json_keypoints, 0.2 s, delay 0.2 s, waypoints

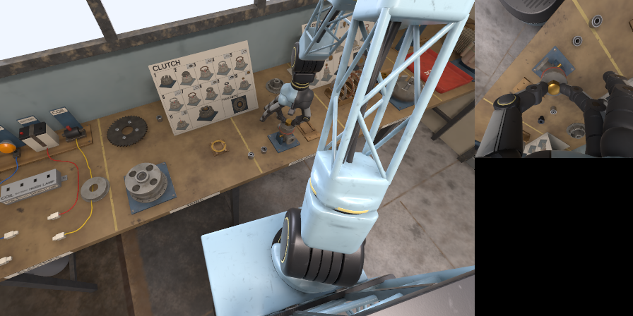R 540 -180 138, 1 0 -100, 62 78 1, 17, tips 0 -22 175, 30 99 174, 0 19 177, -30 103 174. Camera 6 184 836, 51 -15 -85, -28 -96 0
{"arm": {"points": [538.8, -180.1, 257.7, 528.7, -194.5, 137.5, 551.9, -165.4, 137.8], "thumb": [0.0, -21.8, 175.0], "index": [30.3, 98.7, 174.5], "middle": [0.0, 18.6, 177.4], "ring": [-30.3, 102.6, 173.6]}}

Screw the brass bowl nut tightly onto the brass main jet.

{"arm": {"points": [538.7, -179.9, 258.3, 528.8, -181.6, 138.2, 550.9, -179.6, 138.4], "thumb": [0.0, 3.9, 163.6], "index": [30.3, 95.4, 176.3], "middle": [0.0, -19.7, 156.2], "ring": [-30.3, 108.2, 169.7]}}
